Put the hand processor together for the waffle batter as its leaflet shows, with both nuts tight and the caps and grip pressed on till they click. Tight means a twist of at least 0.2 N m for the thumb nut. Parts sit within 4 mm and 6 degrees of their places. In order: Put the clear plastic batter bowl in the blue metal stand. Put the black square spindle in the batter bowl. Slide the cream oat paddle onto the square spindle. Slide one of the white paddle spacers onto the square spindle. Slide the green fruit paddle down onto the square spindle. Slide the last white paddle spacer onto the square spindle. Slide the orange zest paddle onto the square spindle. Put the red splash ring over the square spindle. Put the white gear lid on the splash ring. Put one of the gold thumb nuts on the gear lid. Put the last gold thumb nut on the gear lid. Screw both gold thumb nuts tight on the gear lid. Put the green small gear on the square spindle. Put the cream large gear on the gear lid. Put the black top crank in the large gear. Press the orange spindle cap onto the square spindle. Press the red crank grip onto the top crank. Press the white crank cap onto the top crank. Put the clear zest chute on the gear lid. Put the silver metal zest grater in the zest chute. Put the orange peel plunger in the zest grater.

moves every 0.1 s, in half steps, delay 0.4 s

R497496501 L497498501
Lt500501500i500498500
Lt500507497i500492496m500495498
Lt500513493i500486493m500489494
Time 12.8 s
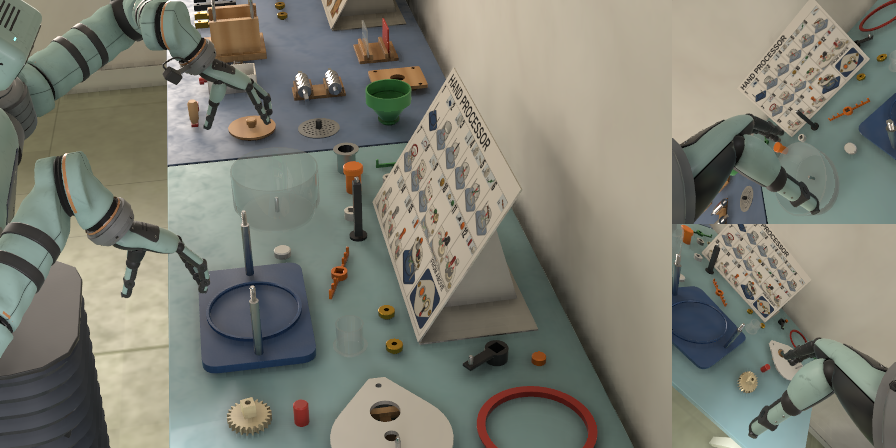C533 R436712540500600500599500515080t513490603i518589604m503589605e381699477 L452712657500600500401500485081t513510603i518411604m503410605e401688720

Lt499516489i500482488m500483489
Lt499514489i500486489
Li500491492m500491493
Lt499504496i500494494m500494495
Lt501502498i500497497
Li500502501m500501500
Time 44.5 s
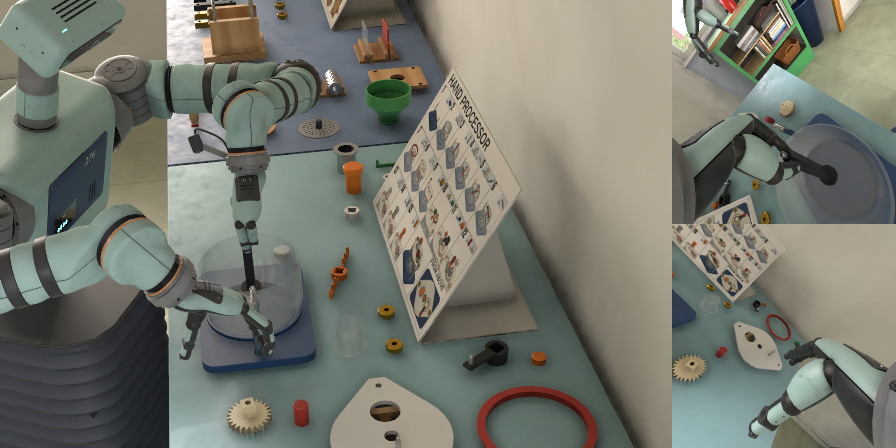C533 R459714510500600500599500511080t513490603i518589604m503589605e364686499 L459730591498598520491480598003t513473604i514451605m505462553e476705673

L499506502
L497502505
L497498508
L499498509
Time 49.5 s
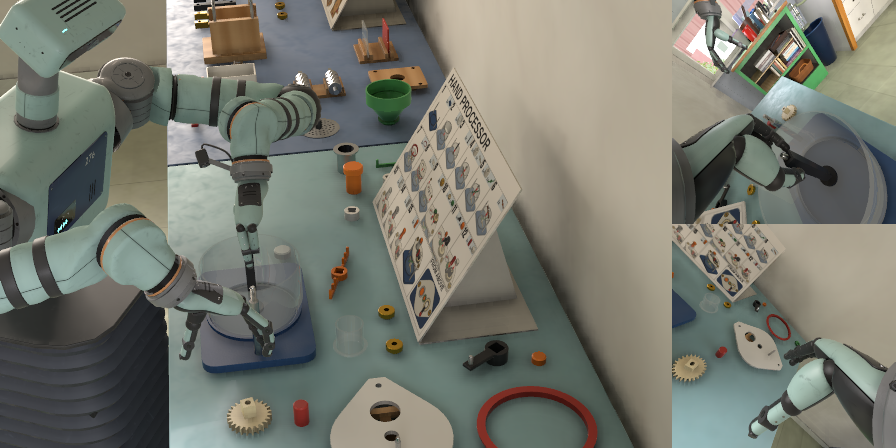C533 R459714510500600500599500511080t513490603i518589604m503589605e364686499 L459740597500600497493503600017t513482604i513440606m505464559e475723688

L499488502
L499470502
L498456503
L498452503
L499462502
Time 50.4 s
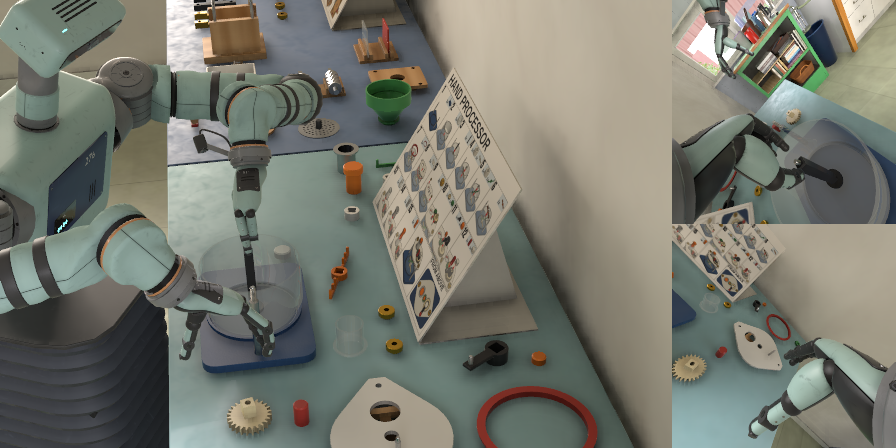C533 R459714510500600500599500511080t513490603i518589604m503589605e364686499 L459731597500600497493503600018t513482604i512440606m505464562e476715687

Lt500503501i501495501m500500504
Lt500511501i502487501m499497518
Lt500521500i504479500m498479536
Lt500524498i505480499m500453537
Lt500518498i505486498m501455523
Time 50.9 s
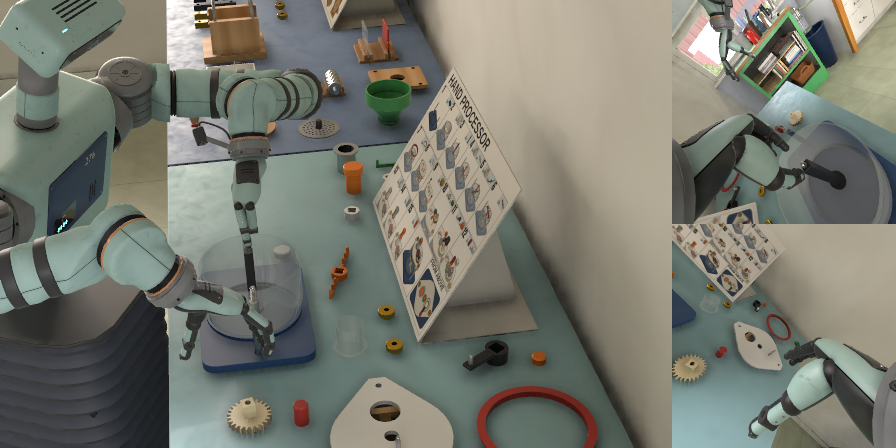C533 R459714510500600500599500511080t513490603i518589604m503589605e364686499 L459730597499600497493503600018t513482604i512440606m505464562e476715687

Li504492498m502467506
Lm501485500
hold
hold
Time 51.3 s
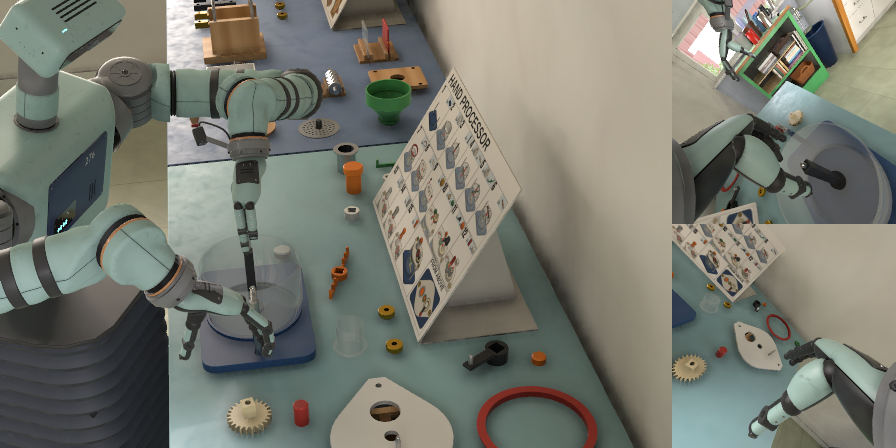C533 R459714510500600500599500511080t513490603i518589604m503589605e364686499 L459730597500600497493503600067t512504605i517416606m504434604e476715687

hold
L499496504
L512496511503498499500
L544490525509490497500
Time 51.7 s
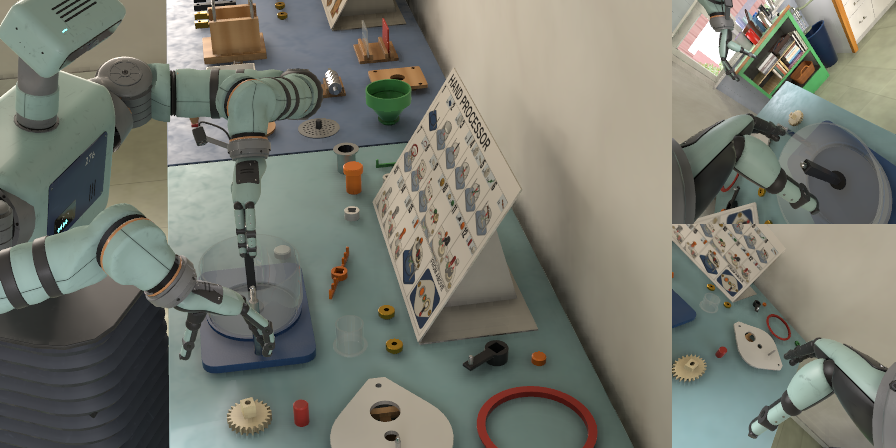C533 R459714510500600500599500511080t513490603i518589604m503589605e364686499 L459730597500600497493503600081t512510603i520412605m505411605e476715687

L584478547514480493500e498448542
L622460580520470492500e490418565
L645434615520462492500e476404583
L651404648514454493500e459398593
Re507500500 L637380677505448496500e442404601
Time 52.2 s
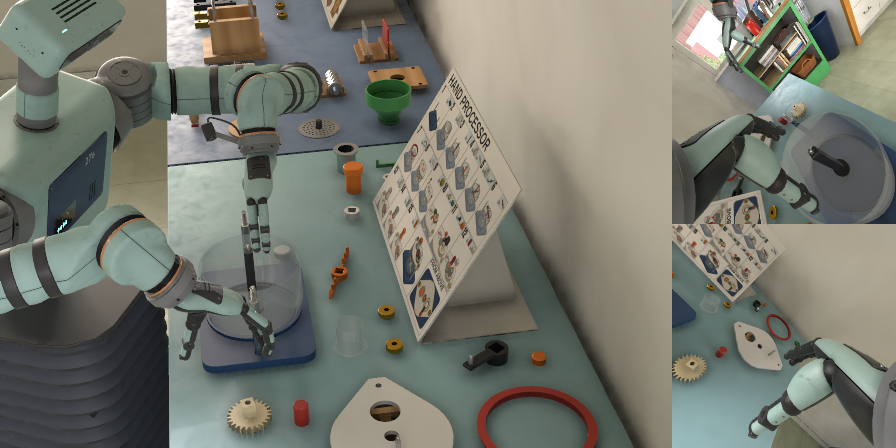C533 R459714510500600500599500511080t513490603i518589604m503589605e364686499 L469728603502600504485496599081t512510603i520412605m505411605e476709692

L610368695495448497500e428420599
L575374696487454498500e425444589
L543394676482462498500e431464574
L521422640482472498500e443480556
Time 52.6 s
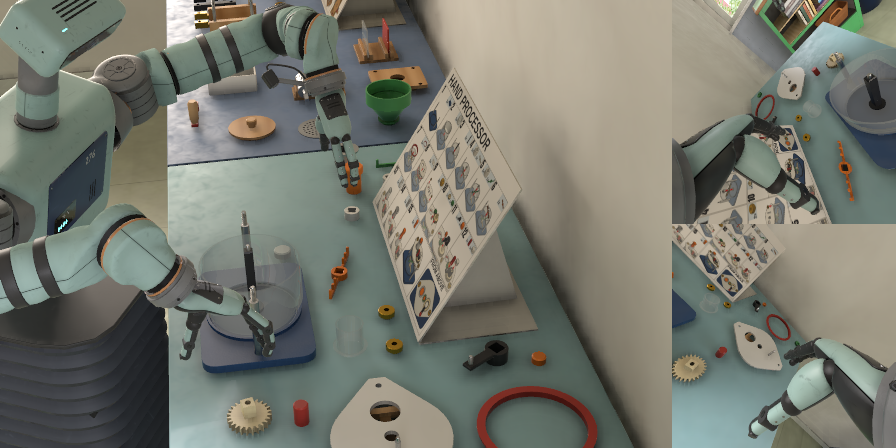C533 R459714510500600500599500511080t513490603i518589604m503589605e364686499 L498712629502599515457487590081t512510603i520412605m505411605e471693707

L507452587488482499500e464490531
L501480537
hold
hold
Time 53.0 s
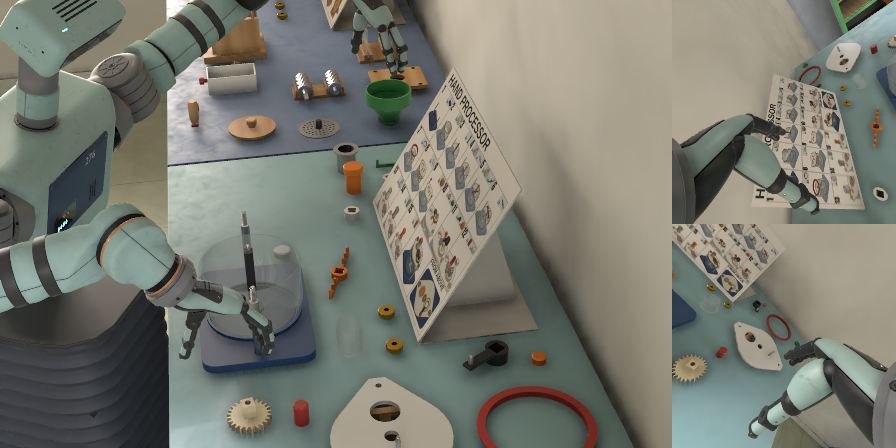C533 R459714510500600500599500511080t513490603i518589604m503589605e364686499 L512686671500600502430499571081t512510603i520412605m505411605e451679731

hold
hold
hold
L497496501
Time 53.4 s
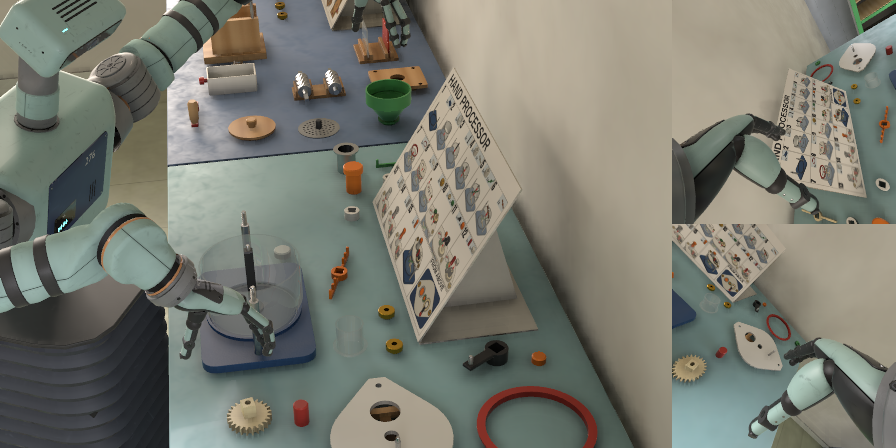C533 R459714510500600500599500511080t513490603i518589604m503589605e364686499 L513684676500600500427500569081t512510603i520412605m505411605e449678733

L497496498
hold
L497498501
hold
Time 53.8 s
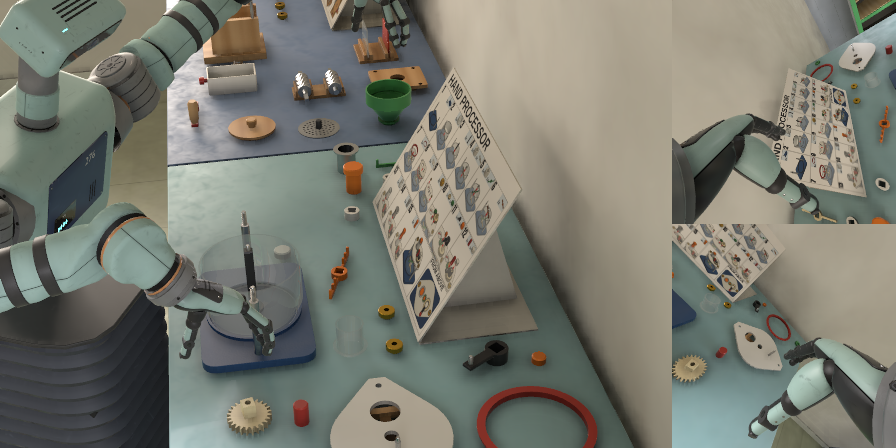C533 R459714510500600500599500511080t513490603i518589604m503589605e364686499 L513684676500600500427500569081t512510603i520412605m505411605e449678732

hold
L489498524t500491502i500505501m500504500
L481498550t500486502i500510501m500510500
L477500581t500485501i500510500m500512500
L481504603t500490500i500506499m500512500
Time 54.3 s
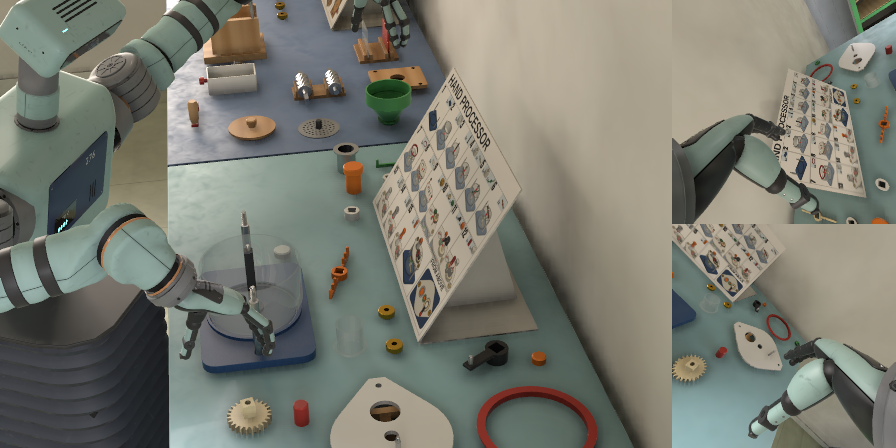C533 R459714510500600500599500511080t513490603i518589604m503589605e364686499 L513684676500600500427499569081t512510603i520412605m505411605e449678732

L502516615t500492499i500507499m500512500
L529534611501502498500t500497500i500503500m500505500
L559556581506508494500t500497500i500503500m500505500
L579576544508512491500t500499500i500499500m500501500
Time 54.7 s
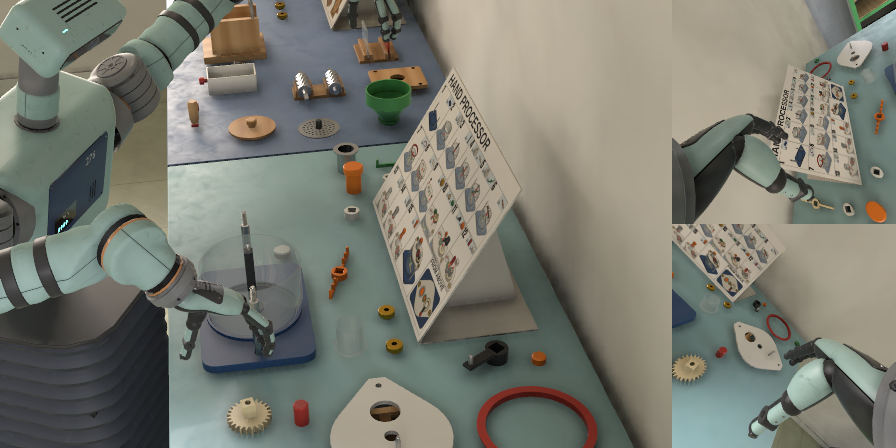C533 R459714510500600500599500511080t513490603i518589604m503589605e364686499 L509684689500600500427500569061t513496605i520424606m505421605e440680741

L585592514508514491500t500496500i500502500m500502500
L579600493508514491500t500499500i500501500
L570606482509512490500t500499500i500500499m500502500e543528476
L559612477507510490500t500495499i500502499m500504499e539532478
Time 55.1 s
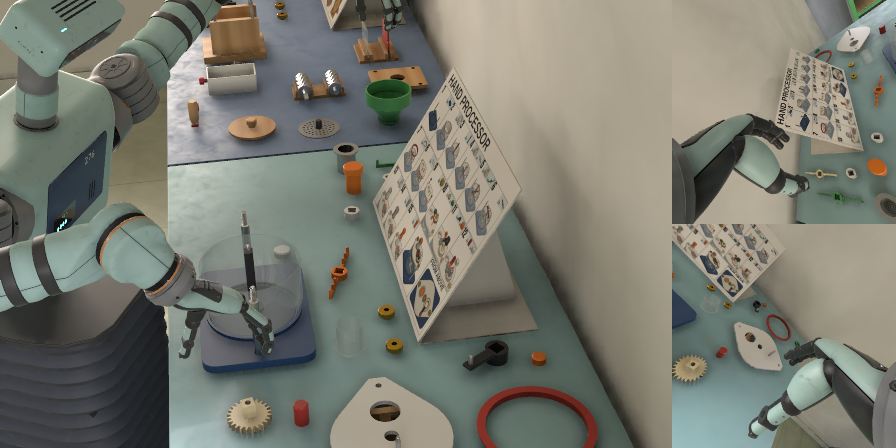C533 R459714510500600500599500511080t513490603i518589604m503589605e364686499 L518694709503600502430500572049t513491605i520428606m505430605e440684742

L546618478504508491500t500501500i500499500m500501500e537536481
L538622480504506493500i500502500m500499500e533544484
L526616484503506495500e527540485
L515604486502504494500e518540491
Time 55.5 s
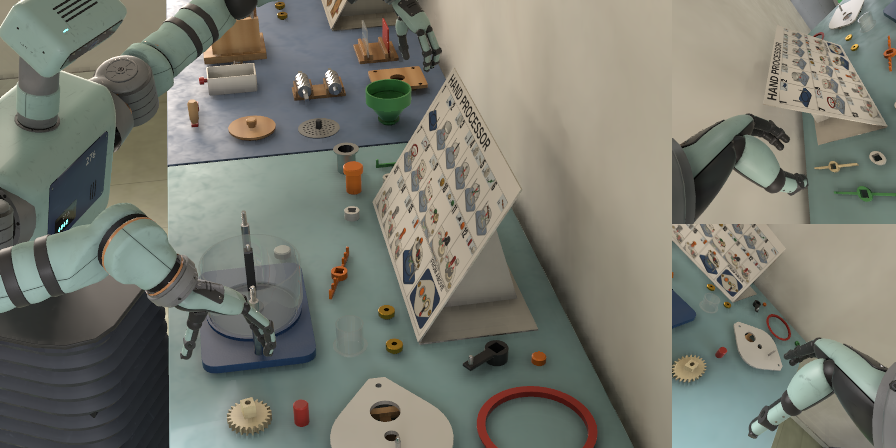C533 R459714510500600500599500511080t513490603i518589604m503589605e364686499 L534715709508599507437500578046t513489605i520429605m505431605e448688738

L506580492e514532493
L501554496501502498500e510524492
L498526496
hold
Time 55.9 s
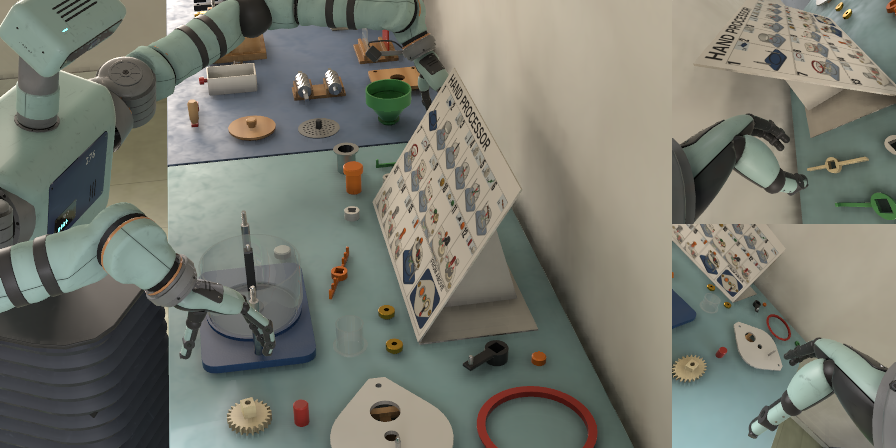C533 R459714510500600500599500511080t513490603i518589604m503589605e364686499 L543744705513599509442500581046t512490605i520431605m505432605e454698735

hold
hold
hold
hold
